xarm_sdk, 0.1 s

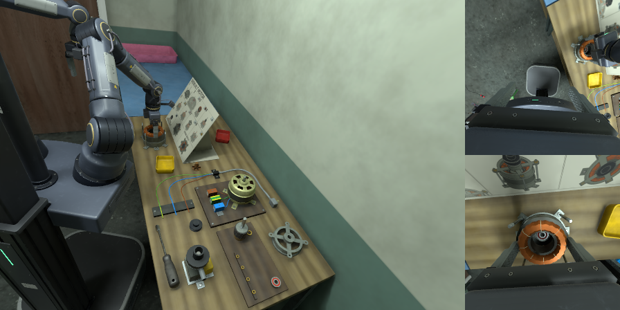R 468 -189 76, 0 0 -100, -88 -48 0, 98. L 376 37 340, 0 0 -100, 0 -100 0, 110. Base. Camera -528 -554 780, 79 -4 -61, 8 -98 18
right.set_servo_cartesian([467.6, -188.9, 76.0, -179.9, 0.2, -61.3])
right.set_gripper_position(756)
left.set_servo_cartesian([375.5, 36.8, 340.2, -180.0, 0.1, 0.0])
left.set_gripper_position(850)
base.move(0.0, 0.0, 0.0)

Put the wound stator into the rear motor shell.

right.set_servo_cartesian([467.9, -188.6, 76.1, -180.1, 0.1, -61.4])
right.set_gripper_position(678)
left.set_servo_cartesian([374.9, 36.9, 340.3, -180.0, 0.2, 0.0])
